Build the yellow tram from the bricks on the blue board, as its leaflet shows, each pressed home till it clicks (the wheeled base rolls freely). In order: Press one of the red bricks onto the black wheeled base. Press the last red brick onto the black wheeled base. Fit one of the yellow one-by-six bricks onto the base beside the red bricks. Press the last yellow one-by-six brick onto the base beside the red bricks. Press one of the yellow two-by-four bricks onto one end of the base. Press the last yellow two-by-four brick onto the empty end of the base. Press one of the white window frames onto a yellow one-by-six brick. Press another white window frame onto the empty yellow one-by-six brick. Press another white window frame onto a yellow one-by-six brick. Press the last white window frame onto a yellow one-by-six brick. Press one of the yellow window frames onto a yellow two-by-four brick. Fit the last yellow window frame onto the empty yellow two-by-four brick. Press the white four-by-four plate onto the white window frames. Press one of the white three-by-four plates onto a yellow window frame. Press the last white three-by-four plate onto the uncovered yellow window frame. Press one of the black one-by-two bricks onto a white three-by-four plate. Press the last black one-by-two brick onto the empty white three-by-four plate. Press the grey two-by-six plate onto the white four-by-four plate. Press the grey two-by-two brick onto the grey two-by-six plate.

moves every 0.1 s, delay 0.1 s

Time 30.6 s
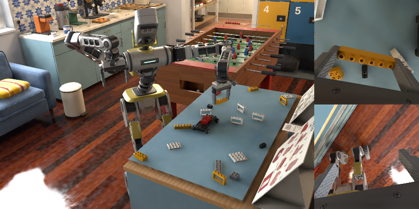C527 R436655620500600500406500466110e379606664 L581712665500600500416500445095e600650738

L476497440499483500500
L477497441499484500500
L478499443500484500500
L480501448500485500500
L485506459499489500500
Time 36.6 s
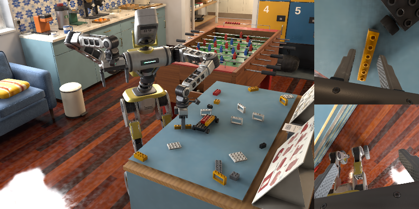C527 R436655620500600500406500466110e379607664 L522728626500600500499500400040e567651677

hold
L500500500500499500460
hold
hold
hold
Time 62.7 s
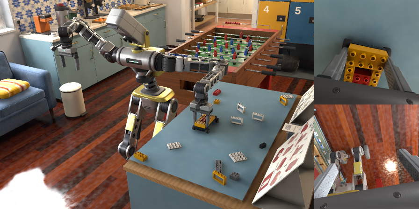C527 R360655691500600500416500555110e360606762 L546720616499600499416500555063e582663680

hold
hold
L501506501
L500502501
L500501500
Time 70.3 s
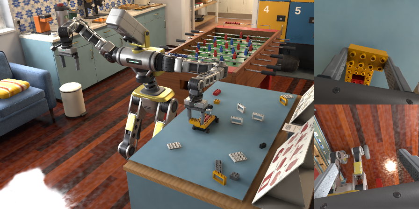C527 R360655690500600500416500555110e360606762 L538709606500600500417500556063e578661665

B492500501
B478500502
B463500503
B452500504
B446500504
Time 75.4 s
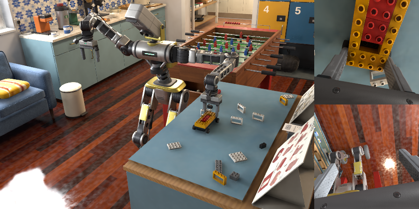C527 R384655723500600500415500553110e383606795 L563720643500600500416500554063e603660704

hold
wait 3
L500487501
L499475504500497500500e501504504
L496475514500488500500e503506510
L494481524500478500517e504505515
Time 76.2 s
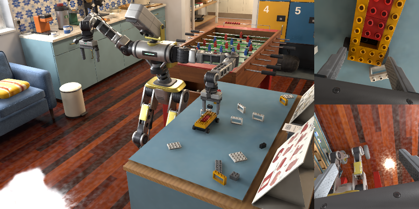C527 R384655723500600500415500553110e383606795 L563715644500600500415500553071e603660704

L493494531501473500500e505505520
L492508532501472500500e505505522
L494516525500478500500
L496517516500486500500
L498511507
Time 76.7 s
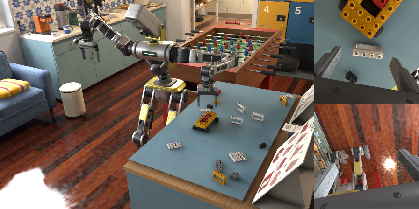C527 R384655723500600500415500553110e383606795 L560714659500600500401500511088e605663715

L499503502500498501500
hold
L500500500500500500500
L500502499
L500512499
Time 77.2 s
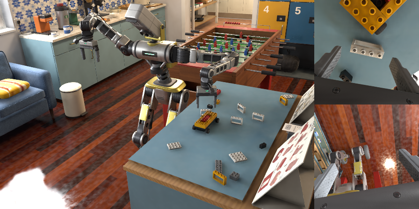C527 R384655723500600500415500553110e383606795 L559717661500600500400500504088e605663716

L499522499500501500500
L499524500
L500521500e499500497
L500514500e499503498
L500506499500500500500
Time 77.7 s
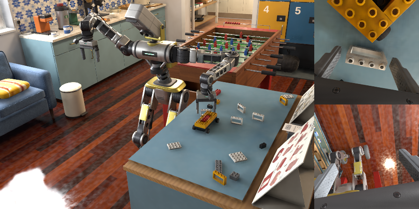C527 R384655723500600500415500553110e383606795 L559727660500600500400500505088e605662715

hold
L500501500
L500501500500500500460
L500500500500500500460
L500500500500500500460
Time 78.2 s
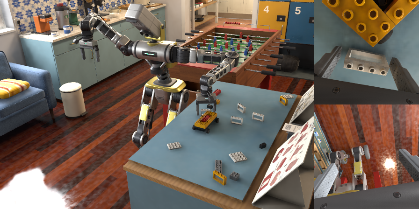C527 R384655723500600500415500553110e383606795 L559728660500600500400500505073e605662714

L500500501500500500490
L500500500500500500490
L500500500500500500490
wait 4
L500485500
L500471499500499500500
L501464494500493500500
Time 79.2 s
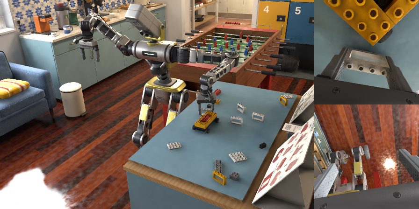C527 R384655723500600500415500553110e383606795 L559726660500600500400500505063e605662715

L501463487500484500500e498503490
L502473478500475500500
L503485472500468500500
L503494471501465500500
L503498471500465500500
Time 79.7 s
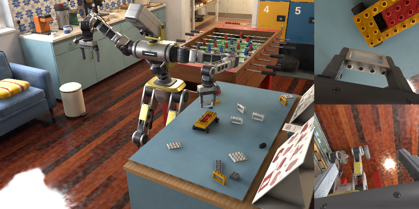C527 R384655723500600500415500553110e382606795 L560710651500600500405500469063e604662708

L503501471499466500500
L503503473499468500500
L503505479500475500500e494500486
L502507486500483500500
L501505492500491500500
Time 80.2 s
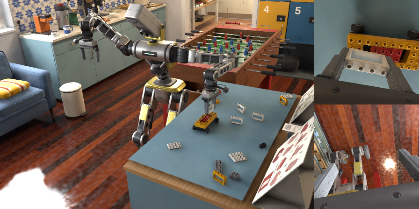C527 R384655723500600500415500553110e382606795 L561711637500600500439500421063e600659697

hold
hold
hold
hold
L504502497
L508505495
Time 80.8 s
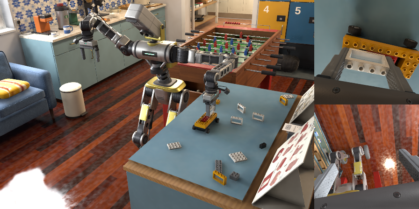C527 R384655723500600500415500553110e383606795 L562712635500600500446500416063e600659696

L506506496
L502504499
L500503500
L500503500
L500505500
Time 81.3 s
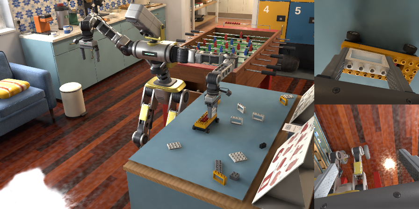C527 R384655723500600500415500553110e383606795 L564715633500600500446500416063e600659696

L500507500
L501510500
L501513501
hold
hold
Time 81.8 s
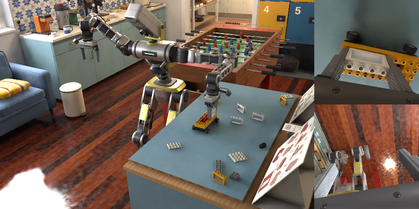C527 R384655724500600500415500553110e383606795 L563715633500600499446500416063e599659695

L500506501
L500499501
L499497501
L499497500500500500500
L500499500
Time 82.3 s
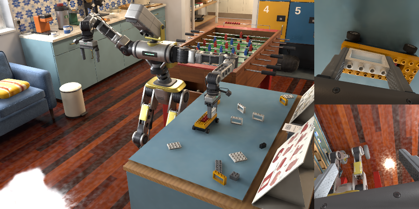C527 R384655723500600500415500553110e383607795 L563714633500600500446500416063e599659696

hold
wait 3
L501500499
hold
L500501500
L500503500
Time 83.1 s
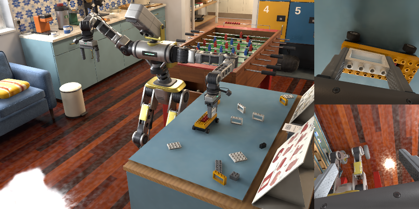C527 R384655723500600500415500553110e383606795 L564714633500600500446500416063e599659696

L500504500
L500505500
L500506500
L500509500
L500511501
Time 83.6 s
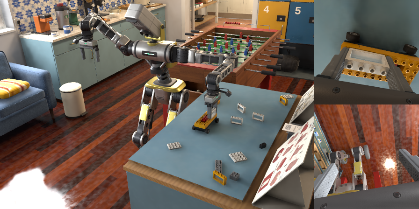C527 R384655723500600500415500553110e383606795 L564715633500600499446499416063e599658696

L500509501
hold
hold
L501509502
hold
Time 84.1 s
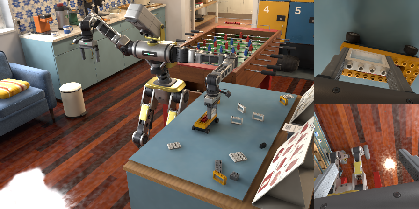C527 R384655724500600500415500553110e383606795 L563716632500600500446500416063e599658695

L501505502
L501501502
hold
L500501501500500500510
L500500500500500500508
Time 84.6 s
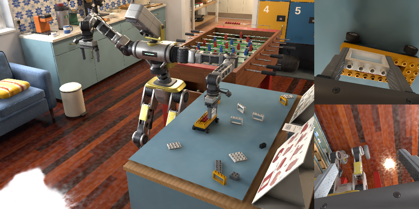C527 R384655723500600500415500553110e383606795 L564716633500600500446500416063e600659696

hold
L499500500
hold
L500500500
hold
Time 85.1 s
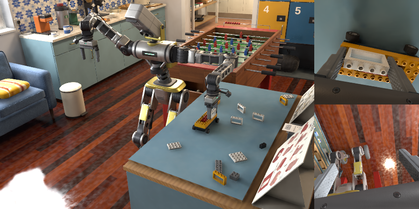C527 R384655723500600500415500553110e383606795 L564716633500600500446500416071e600658696

hold
L500487500
L500472500
L501461500
L505459500
L521474499501499500500e500505503
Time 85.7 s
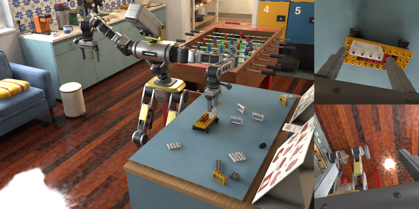C527 R384655723500600500415500553110e383606795 L564703633500600499446499416071e599658696

L539494499501498500469
L549513499500497500500
L551526500500497499500
L547531499500498499500
L542531499500498500500
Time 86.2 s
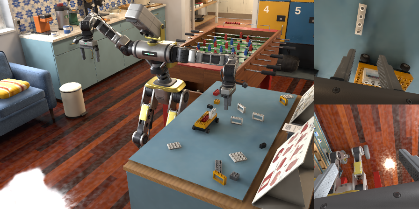C527 R384655723500600500415500553110e383606795 L587706633500600500449500414040e602661701

L531527499
L519521500499499499500e501503504
L508512500e500505501
Le500503500
hold
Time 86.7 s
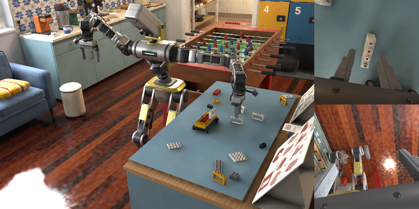C527 R384655723500600500415500553110e382606795 L599717632500600500451500413040e603662704

hold
hold
hold
L498512499
L497523499
L498525499
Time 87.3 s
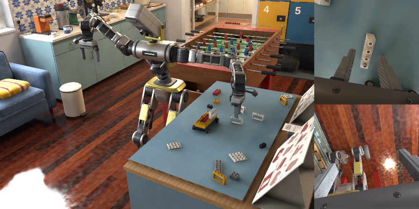C527 R384655723500600500415500553110e383606795 L598719632500600500451500413040e603662704

L499522500500499500500
L500514500
L500506500
L500502500
hold
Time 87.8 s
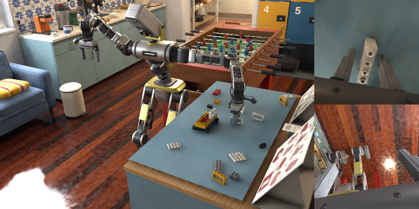C527 R384655723500600500415500553110e383606795 L598728632500600500452500412040e602661703

hold
L500500500500500500460
hold
hold
hold
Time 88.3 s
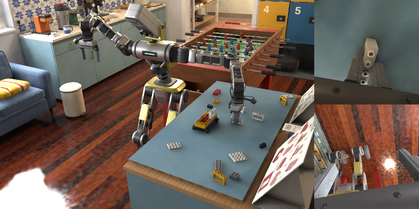C527 R384655723500600500415500553110e383606795 L598728632500600500452500412015e602661703

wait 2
L500485500
L499470501500501500500
L494461502500507500500e501502503
L487459502501514500500e500501501
L478466503501523500500e499500497
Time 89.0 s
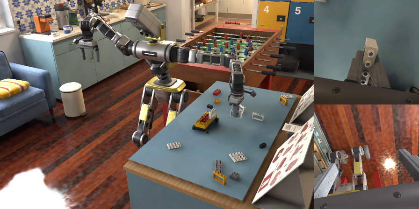C527 R384655723500600500415500553110e383606795 L596715632500600499445500416015e603661704

L470476505500531500500
L467483505500535500500
L467488506501536500500
L466490506501536501500
L466490506500536501500
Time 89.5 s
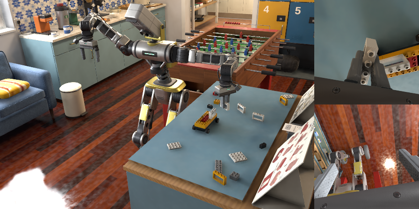C527 R384655723500600500415500553110e383606795 L579703635501600500407501464015e602660703

L466491505500536500500e497500492
L467492505500535500500e496499489
L467495505500535500500e496498490
L469501505500533500500e495498489
L474512504500528501500
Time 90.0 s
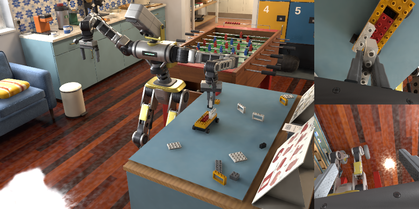C527 R384655723500600500415500553110e383606795 L561700638501600499405501531015e600659698

L480522503501521501500
L489527502501511500500
L497526501500503500500
L501516500
L501506500
